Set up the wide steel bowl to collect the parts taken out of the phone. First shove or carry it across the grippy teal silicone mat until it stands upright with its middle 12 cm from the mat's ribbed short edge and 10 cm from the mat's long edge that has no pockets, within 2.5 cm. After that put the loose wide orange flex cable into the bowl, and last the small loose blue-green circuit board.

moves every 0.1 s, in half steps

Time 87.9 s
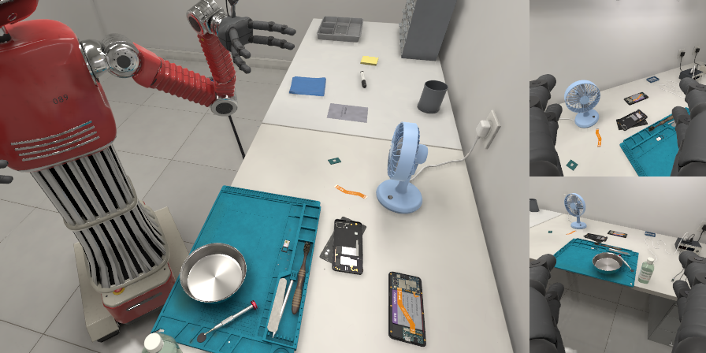C543 R372597343598522496499485401126t518426647i518574647m482574647r482426647e295662359 L499575439573512432432505427126t518574647i518426647m482426647r482574647e456645506

R500498502 L500498502
Lt500502499i500498499m500498499r500502499
Lt500510495i500490495m500490495r500510495
L498498500t500519488i500480489m500480489r500520489
R498496500 Lt500523483i500476484m500476484r500524484
Lt500518485i500481486m500481486r500519486
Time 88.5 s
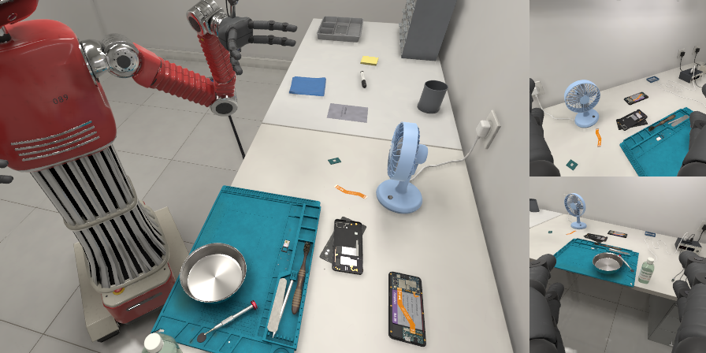C543 R372597343598522496499485401126t518426647i518574647m482574647r482426647e295662359 L499576439573512432432505427126t518596633i518405635m482405635r482595635e456645506

Lt500509491
Li500495496m500495496r500505496
hold
hold
hold
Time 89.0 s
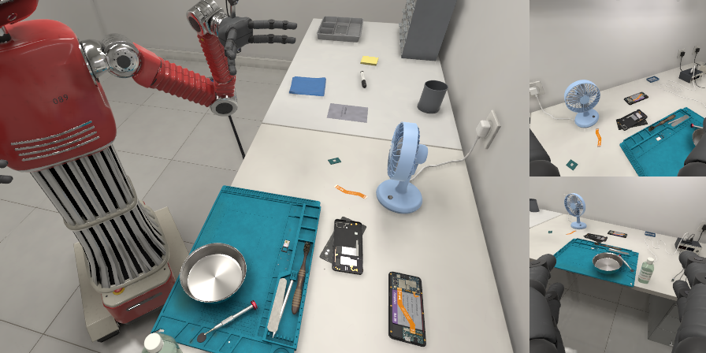C543 R372597343598522496499485401126t518426647i518574647m482574647r482426647e295662359 L499576439573512432432505427126t518600627i518398629m482398629r482602629e456645506

L500500498
L503504490500502502500
L505508482500504506500e503502490
L507512476500506508500e505502484
L506516470500508508500e505504482
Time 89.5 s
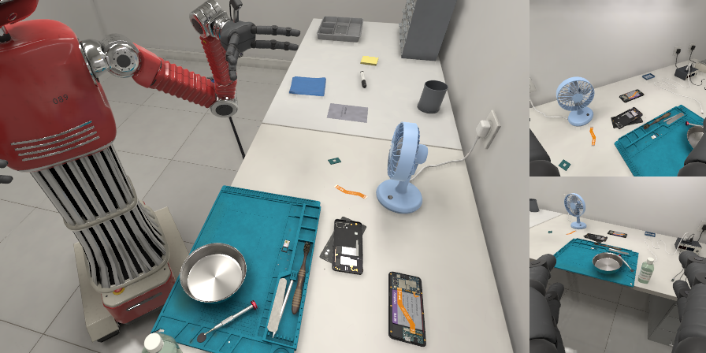C543 R372597343598522496499485401126t518426647i518574647m482574647r482426647e295662359 L500578434570515430429502430126t518600627i518398629m482398629r482602629e456646504

L508522462503508510500e505506482
L507526454503510510500e505504478
L505530446503510512500e505504474
L505534440505512514500e506504472
L502538432505514514500e506504468
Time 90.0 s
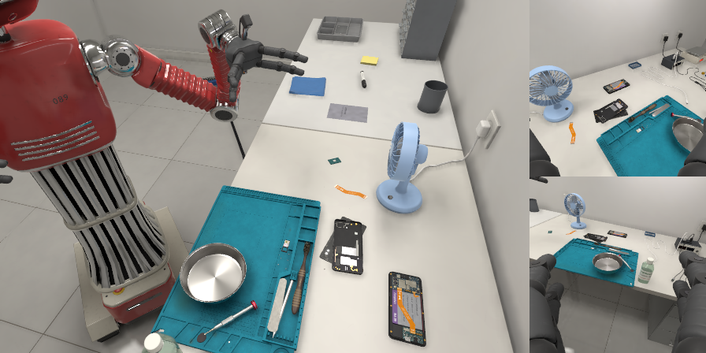C543 R372597343598522496499485401126t518426647i518574647m482574647r482426647e295662359 L502587419560525424423496437126t518600627i518398629m482398629r482602629e458646498

L498542426505514514500e506504468
L494546422507514516500e508504464
L489548416509516516500e508502462
L485550415511516513500e508500462
L479554411511516513500e508500460
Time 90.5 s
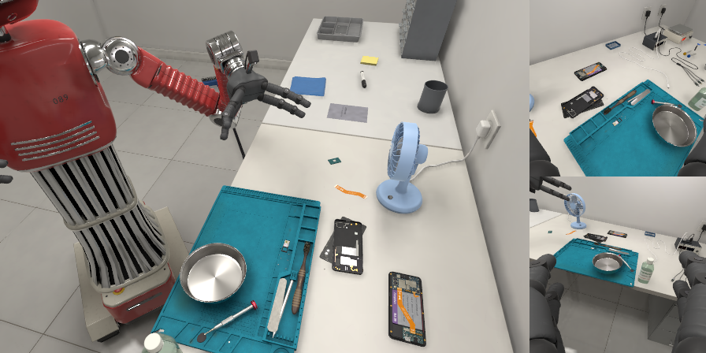C543 R372597343598522496499485401126t518426647i518574647m482574647r482426647e295662359 L499602396545539420416490447126t518600627i518398629m482398629r482602629e460647488

L473556413513516513500e506500460
L469558414513516513500
L465558416515516511500
L461560418515514509500
L458562420516514507500e506494462
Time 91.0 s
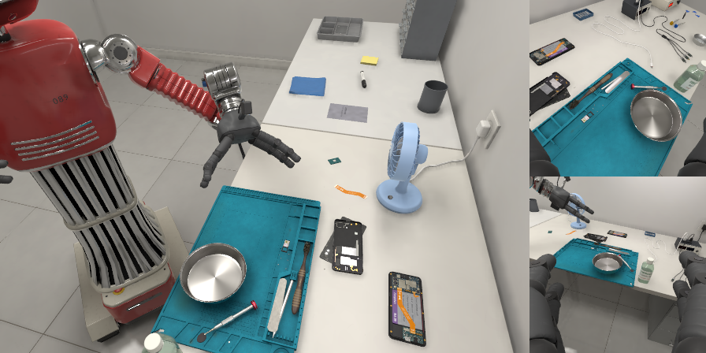C543 R372597343597522496499485401126t518426647i518574647m482574647r482426647e295662359 L489619372529554421410487458126t518600627i518398629m482398629r482602629e462646476

L454562426516514505500e508490466
L456560436516514503500e506490466
L457560440516512503500e504490464
L457556446516510503500e504488466
L459552454516510501500e504488468
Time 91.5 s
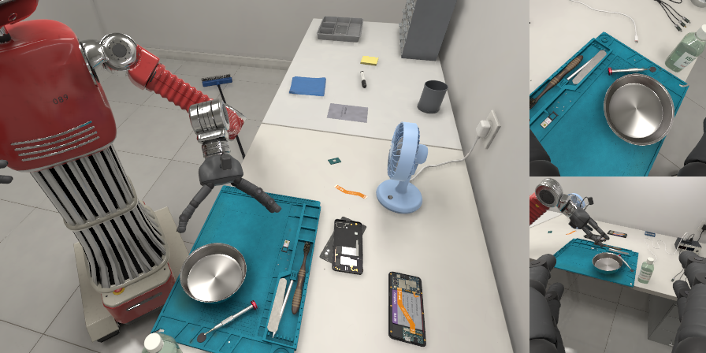C543 R372597343598522496499485401126t518426647i518574647m482574647r482426647e295662359 L477636355519567428406490466126t518600627i518398629m482398629r482602629e463643466

L464550462516510499500e502490472
L466548466514510497500e503490474
L470544472514508497500e503490478
L475540477512506497500e503490480
L477534481510504497500e501490482
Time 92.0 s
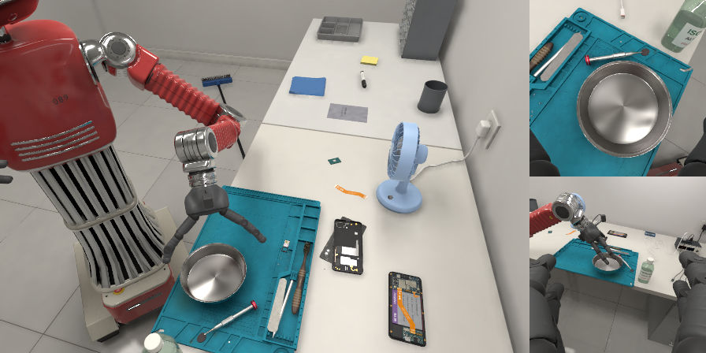C543 R372597342598522496499485401126t518426647i518574647m482574647r482426647e295662359 L469650347516575436404497472126t518600627i518398629m482398629r482602629e464640459

L481528487510504497500e501492484
L485520491508504498500e501494488
L490518493506504498500e500496492
L494510496e500498494
L496502498502500500500e500498498
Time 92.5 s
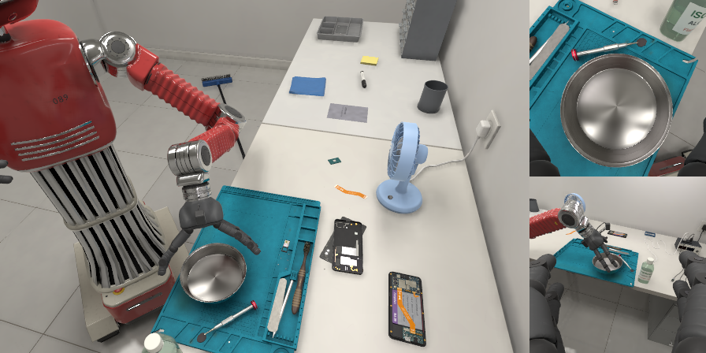C543 R372597343598522496499485401126t518426647i518574647m482574647r482426647e295662359 L466655345516579440403500474126t518600627i518398629m482398629r482602629e464639456

L498500500
hold
hold
hold
hold
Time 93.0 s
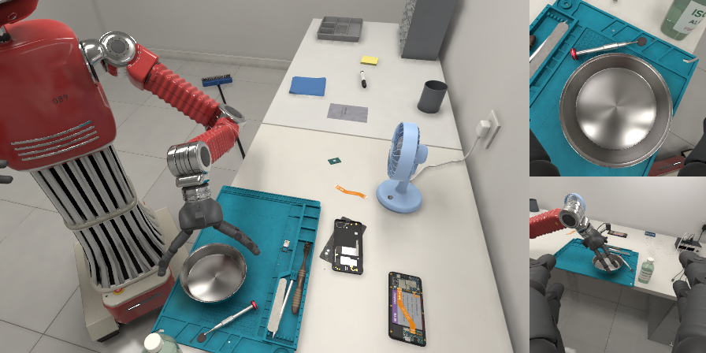C543 R372597342598522496499485401126t518426647i518574647m482574647r482426647e295662359 L466655345516579441403500474126t518600627i518398629m482398629r482602629e464639456

hold
L498494502
L498494504
hold
hold
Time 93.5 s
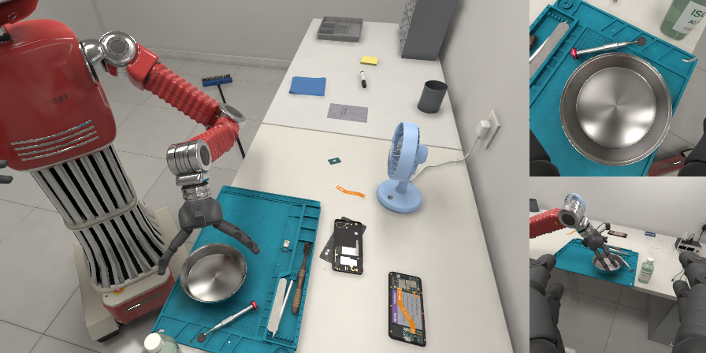C543 R372597343598522496499485401126t518426647i518574647m482574647r482426647e295662359 L466655345516579441403500474126t518600627i518398629m482398629r482602629e464639456

L498496500
Lt500499501
L498508502t500496504i500505503m500505503r500495503
L498526502t500495505i500506504m500506504r500494504
L498538502i500506504m500506504r500494504
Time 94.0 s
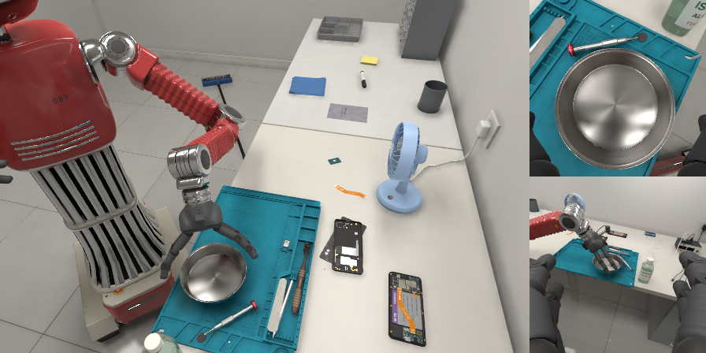C543 R372597343598522496499485401126t518426647i518574647m482574647r482426647e295662359 L466659345516579441403500474126t518596631i518403632m482403632r482597632e464640457

L500538502t500493504i500509506m500509506r500491506
L500532502t500499501i500501501m500501501r500499501
L498528502
L498514502t500502499
L498504502
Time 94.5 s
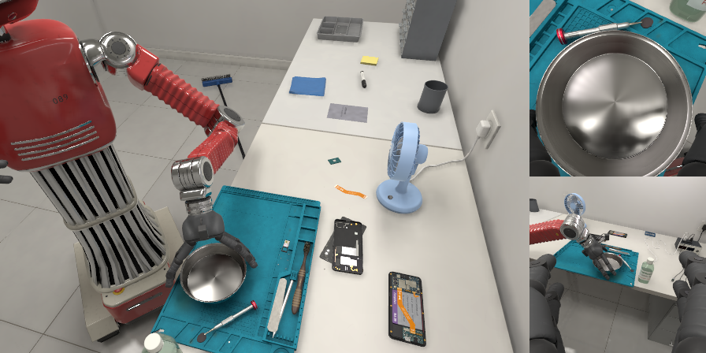C543 R372597343598522496499485401126t518426647i518574647m482574647r482426647e295662359 L466666345516579441403500474126t518594633i518405634m482405634r482595634e462642459

Li500500499m500500499r500500499
hold
Lt500499501i500499499m500499499r500501499
Lt500495504i500502501m500502501r500498501
Lt500492506i500506504m500506504r500494504
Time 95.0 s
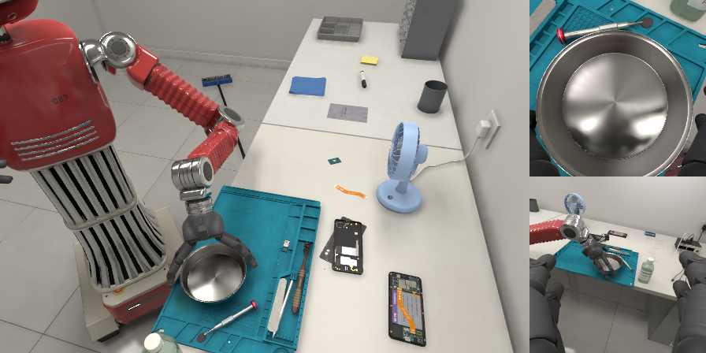C543 R372597343598522496499485401126t518426647i518574647m482574647r482426647e295662359 L466666345516579441403500474126t518592635i518406634m482406634r482594634e462642459

Lt500490508i500510507m500510507r500490507
Lt500489508i500511508m500511508r500489508
Lt500489507i500511508m500511508r500489508
Lt500490505i500512507m500501500r500488507
Lt500502498i500503502m500499499r500493504
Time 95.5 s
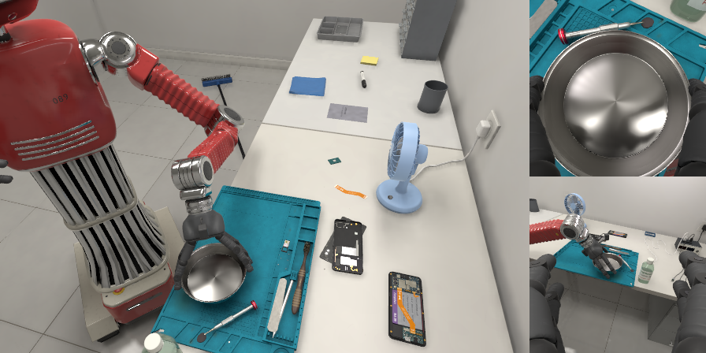C543 R372597343598522496499485401126t518426647i518574647m482574647r482426647e295662359 L466666346516579441403500474126t518579644i518417642m482413639r482581643e463642459

Lt500498500i500509504m500512506r500493503
Lt500492502i500520507m500524510r500484505
Lt500483505i500531509m500532511r500471508
Lt500484505i500530508
Lt500484505m500525508
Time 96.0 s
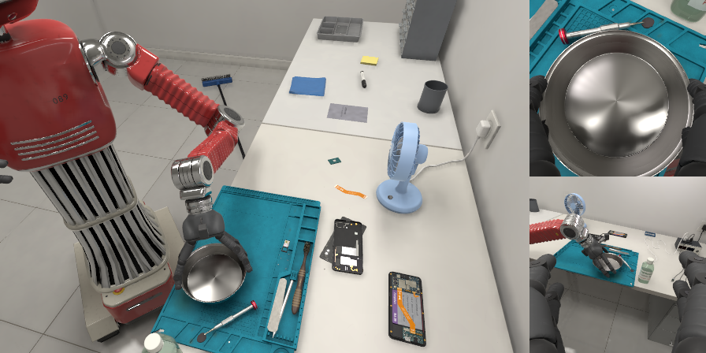C543 R372597343598522496499485401126t518426647i518574647m482574647r482426647e295662359 L466666346516579441403501474126t519577644i518420643m482421642r482575644e463642459

Lt500484505i500529508m500523508r500477507
hold
hold
L500494506
L503482516498498502500
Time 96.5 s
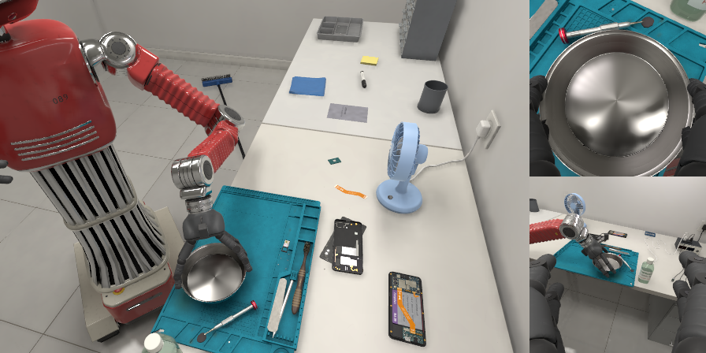C543 R372597342598522496499486401126t518426647i518574647m482574647r482426647e295662359 L466666346516579441403500474126t519578644i518420643m482421642r482575644e463642460

L510476538498494500500
L517478561500492500500t500483505i500529508m500521507
L522486575500492500500
L524492577500494500500e512490575
L524494579500492500500e510486580
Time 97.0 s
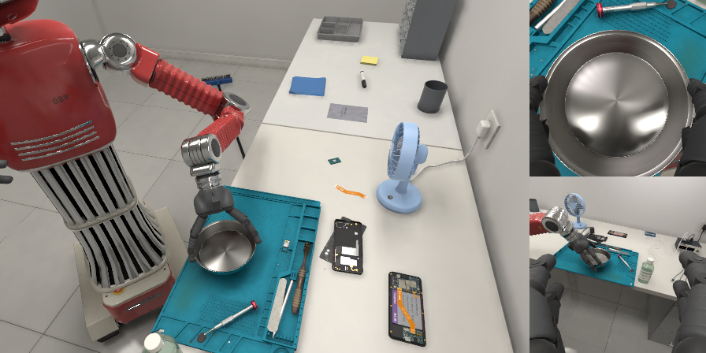C543 R372597343598522496499485401126t518426647i518574647m482574647r482426647e295662359 L472663364520579441405500468126t519577644i518420643m482422642r482575644e466639475

L522496577500492500500
L524496577500492500500
L524498577500492500500
L522500571500494500500
L517504561500494500500m500519507
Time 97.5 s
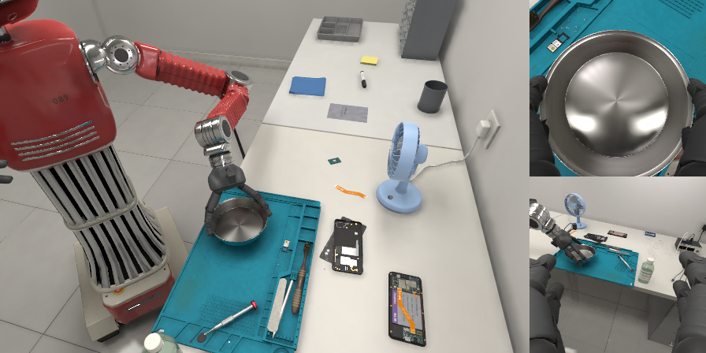C543 R372597343598522496499485401126t518426647i518574647m482574647r482426647e295662359 L478663383524578443408500461126t519577644i518420643m482422642r482575644e469630496

L513510545500494500500
L508516528
L503512514502498500500
hold
hold
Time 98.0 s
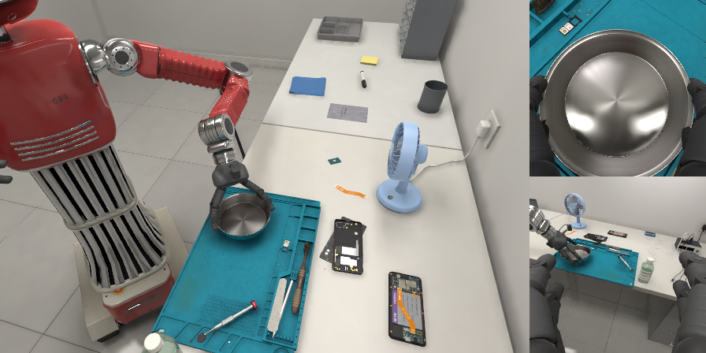C543 R372597342598522496499485401126t518426647i518574647m482574647r482426647e295662359 L480666388525579444409500459126t519578644i518420643m482422642r482575644e469626503

R500498502
Lt499484505m500517506
Lt499492503i500513505m500508504r500490504
Lt500501500i500500501m500500501r500500501
L500500504i500499500m500499500r500501500
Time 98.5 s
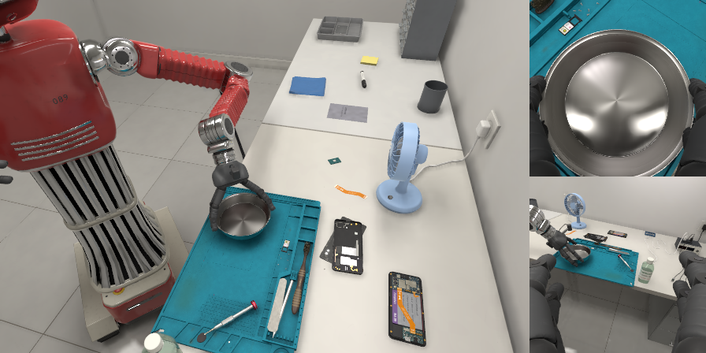C543 R372597343598522496499485401126t518426647i518574647m482574647r482426647e295662359 L480666388525579444409500459126t519579643i518418643m482419642r482578644e469626503

Lt500500499i500500499m500501500
L500498502t500500499i500500499m500501499r500499501
L500496500t500501499i500499499m500500499r500500501
L500494500t500505497i500495496m500494496r500503499
L500492502t500509494i500491493m500487493r500508495
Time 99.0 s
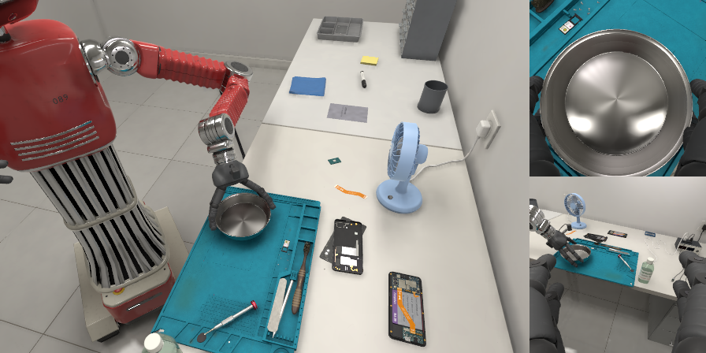C543 R372597343598522496499485401126t518426647i518574647m482574647r482426647e295662359 L480666388525579444409500459126t519583641i518416640m482417639r482581643e469626503

L500490502t499511493i500489492m500483491r500515489
L500486500t499511492i500487492m500484491r500518487
L500472500t500511492i500487493r500515490
L500454500t500509493i500491495r500510494
L498442502t500506495
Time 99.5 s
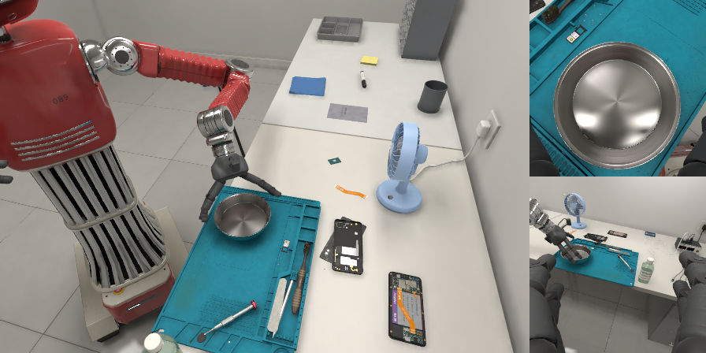C543 R372597343598522496499485401126t518426647i518574647m482574647r482426647e295662359 L480659388525579444409500459126t519600629i518398629m482398629r482602629e470624503

L498438502m500499499
L498452502
L500478500
hold
hold
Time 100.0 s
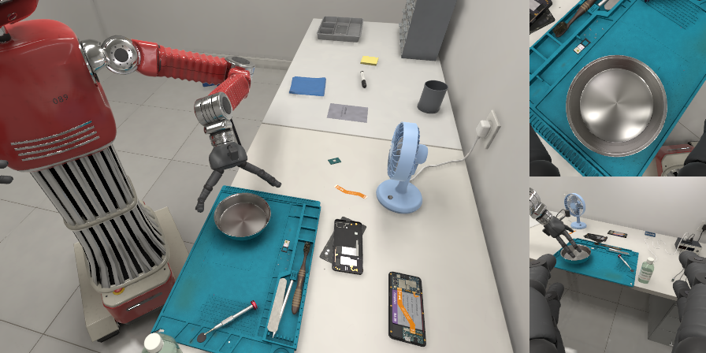C543 R372597343598522496499485401126t518426647i518574647m482574647r482426647e295662359 L480651388525579444409500459126t518601627i518397629m482398629r482603628e471621501

hold
Lt500498501i500502501m500502501r500498501
Lt500492508i500509507m500509507r500491507
Lt500482514i500519513m500518513r500481513
Lt500477516i500524515m500524515r500476515
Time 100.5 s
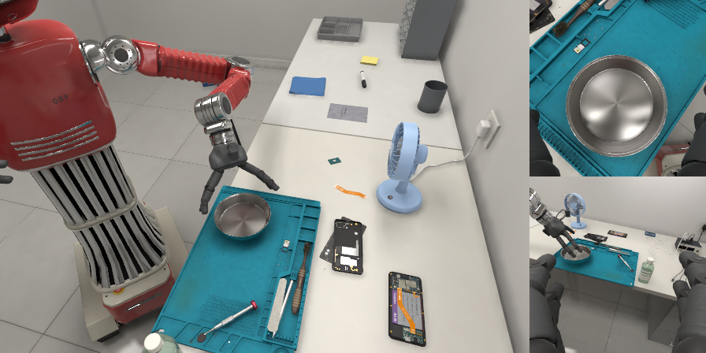C543 R372597343598522496499485401126t518426647i518574647m482574647r482426647e295662359 L480651388525579444409500459126t518589638i518410638m482409637r482591637e471621501

Lt500481512i500520512m500521512r500479512
hold
hold
Lm500502501
Li500502500m500501500
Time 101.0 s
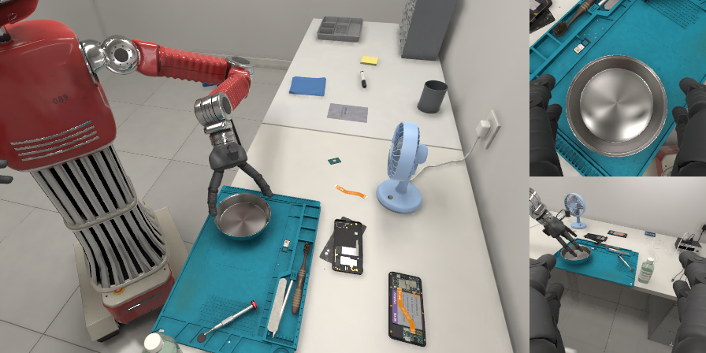C543 R372597343598522496499485401126t518426647i518574647m482574647r482426647e295662359 L480651388525579444409500459126t518574647i518425647m482426646r482574646e471621501

L500488502498492500500t500496500i500505500m500504500r500496500
L500474502498482498500t500493500i500508500m500508500r500492500
L514466505498476498500t500490500i500509500m500510500r500490500
L537466512498472498500t500490500i500510500m500510500r500490500
L561478523500474498500t500491500i500510500m500510500r500490500
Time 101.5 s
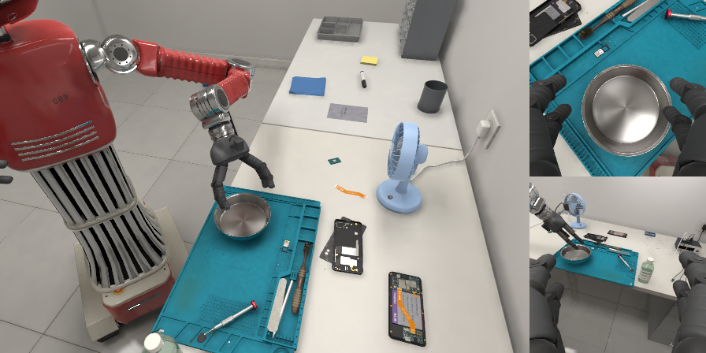C543 R372597343598522496499485401126t518426647i518574647m482574647r482426647e295662359 L485645390536578449418500442107t518562647i518439647m482439647r482562647e472621499

L580490528500478498500t500493500i500510500m500511500r500489500
L588502531500480498500t500495500i500510500m500511500r500489500
L588506529498478498500t500495500i500510500m500511500r500488500
L588506529498478498500t500494500i500510499m500511497r500489497
L588506531498478498500t500493500i500510495m500512493r500488493
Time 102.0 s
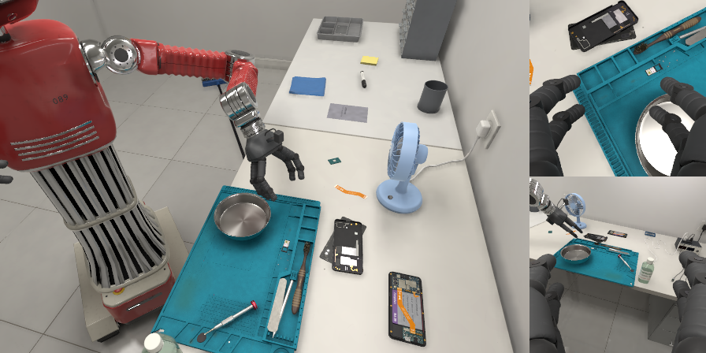C543 R372597343598522496499485401126t518426647i518574647m482574647r482426647e295662359 L510646398547577456431500427082t518552647i518454647m482456645r482544645e472616504

L588506531500478498500t500492499i500511490m500512488r500489488e498504502
L588506531500478498500t500491497i500511487m500511487r500490487
L588506529498478498500t500491493i500510488m500510490r500490490
L588506529498476496500t500491490i500510492m500509495r500490495
L590508531500476496500t500491488i500510497m500510499r500490499
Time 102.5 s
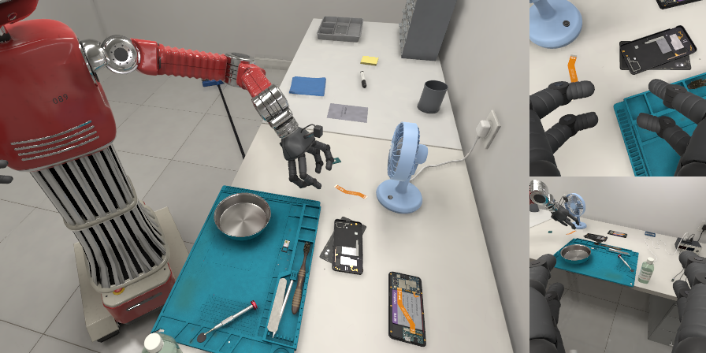C543 R372597343598522496499485401126t518426647i518574647m482574647r482426647e295662359 L534649406556576466448500414050t518537638i518471631m482473631r482527631e472617502

L586508529500478498500t500491490i500506499m500505500r500495500
L586514529498478498500t500491494i500505500m500505500r500495500
L584524527498478498500t500492498i500504500
L571534524500478496500t500494500m500502500
L557540519500478496500t500495500
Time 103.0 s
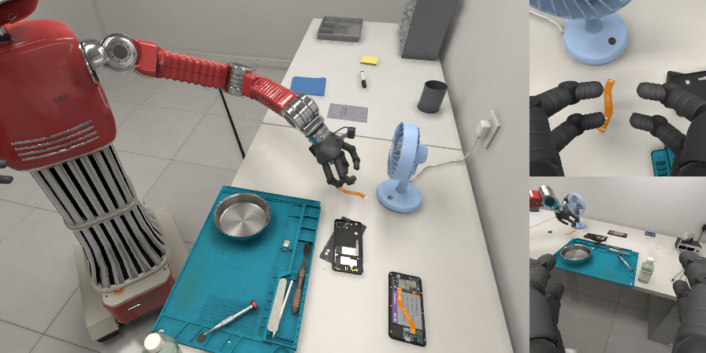C543 R372597343597522496499485401126t518426647i518574647m482574647r482426647e295662359 L556656414562575478467500406030t518525631i518479631m482479631r482521631e473622495

L539542512498482498500m500501499r500499499
L527540509500486498500t500495499i500505498m500506498r500495498
L516526507500492498500t500498500i500501500m500500501r500501500
Lt500498499i500504499m500503499r500497499
Lt500501500i500498501m500497501r500502501
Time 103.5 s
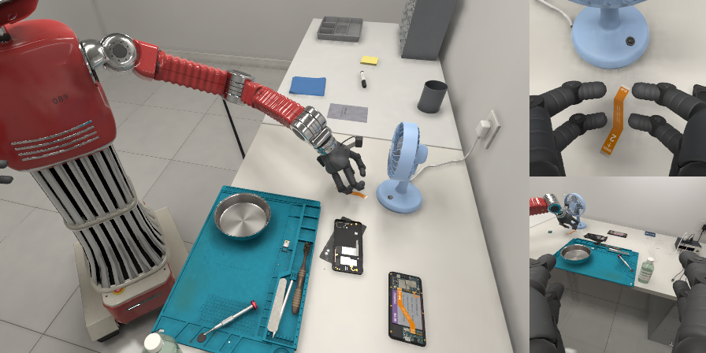C543 R372597343598522496499485401126t518426647i518574647m482574647r482426647e295662359 L562663416565574483475500403023t518520630i518482630m482482630r482519630e472626490

hold
Lr500502501
L498510498
L498528496
L496538496
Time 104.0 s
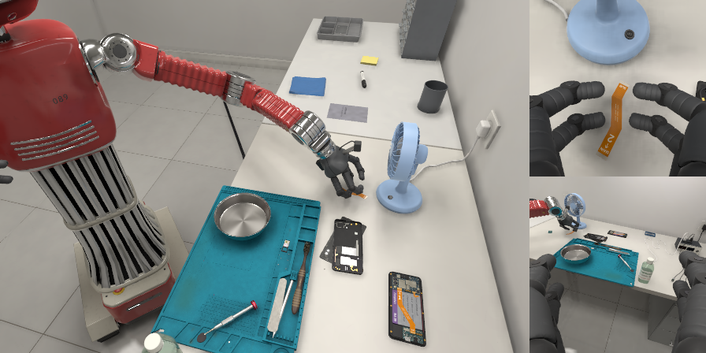C543 R372597343598522496499485401126t518426647i518574647m482574647r482426647e295662359 L561668415565574483475500403026t518521630i518480630m482479631r482520630e472627489

L498530498
L498516500
hold
hold
Lt500498500
L498502500t500495500i500504500m500504500r500497500
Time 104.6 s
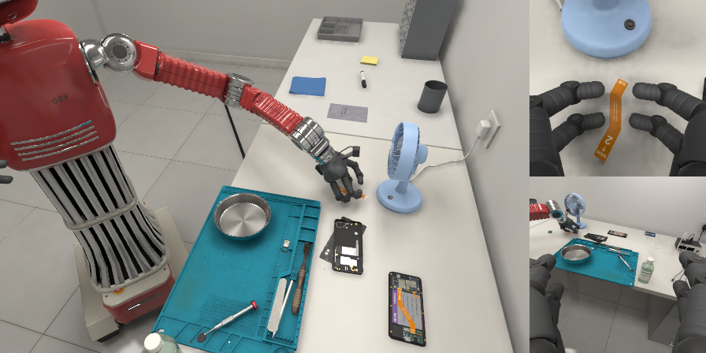C543 R372597343598522496499485401126t518426647i518574647m482574647r482426647e295662359 L561671415565574483475500403025t518520630i518480630m482479630r482520630e471629489

Lt500494500i500505500m500507500r500493500
Li500505500m500510500r500495500
Lt500497500i500505500m500504500r500496500
Li500505500m500504501r500496501
Lt500498500i500505500r500496501
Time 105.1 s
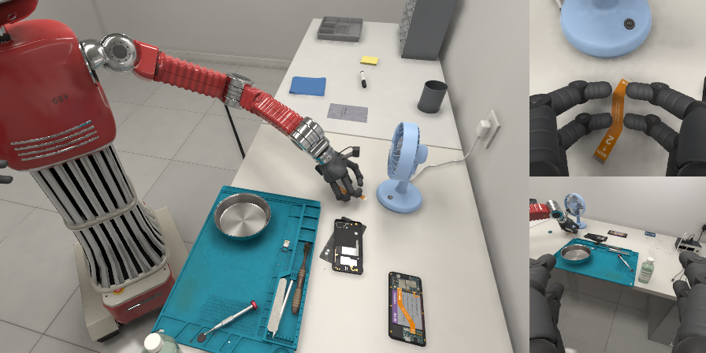C543 R372597343598522496499485401126t518426647i518574647m482574647r482426647e295662359 L561671415565574483475500403011t518514630i518487631m482488630r482513630e471629489

Lt500497500i500503500
Lt500501500i500501500m500501500r500499500
Lt500500499i500503498m500504498r500497498
Lt500498498i500506496m500507496r500494496
Lt500496498i500507496m500508496r500492496
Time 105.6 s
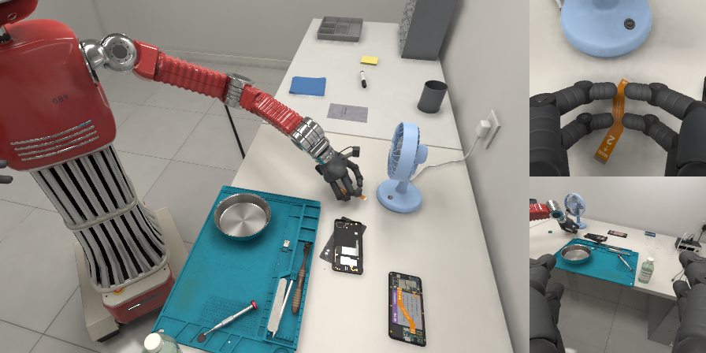C543 R372597343598522496499485401126t518426647i518574647m482574647r482426647e295662359 L561671415565574483475500403004t518512629i518493628m482488630r482513630e471629489

hold
Li500502499
Lt500497500i500503500m500506498r500495499
L498490500t500500502i500494504m500496503r500504504e498506498
L498474500
